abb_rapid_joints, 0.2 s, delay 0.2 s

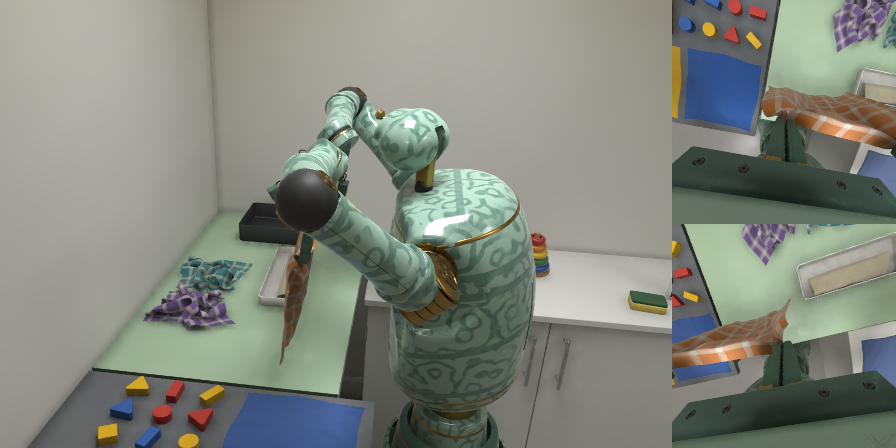R joints 143 29 -90 128 -93 104 65, 345 -80 292, 17 -1 -99, 0 -100 1, 2. L joints 152 33 -100 130 -85 95 64, 345 99 293, 17 0 -98, 1 -100 0, 2. Torso joints 228. Base. Camera 128 1188 857, 13 -91 -40, -99 -15 3
T_ROB_R: MoveAbsJ [142.8,29.1,-90.2,128.1,-92.9,103.6,65.0], vmax, fine, tool0;
T_ROB_R: g_MoveTo 1.8;
T_ROB_L: MoveAbsJ [152.5,32.6,-99.8,130.4,-85.1,94.7,63.7], vmax, fine, tool0;
T_ROB_L: g_MoveTo 2.0;
Set_torso [227.6];
Set_base [0.0,0.0,0.0];

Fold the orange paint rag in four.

T_ROB_R: MoveAbsJ [137.9,29.0,-90.8,131.3,-92.6,100.6,69.0], vmax, fine, tool0;
T_ROB_R: g_MoveTo 0.0;
T_ROB_L: MoveAbsJ [149.0,31.8,-101.4,133.0,-83.8,91.0,66.7], vmax, fine, tool0;
T_ROB_L: g_MoveTo 0.0;
Set_base [0.2,0.0,0.0];
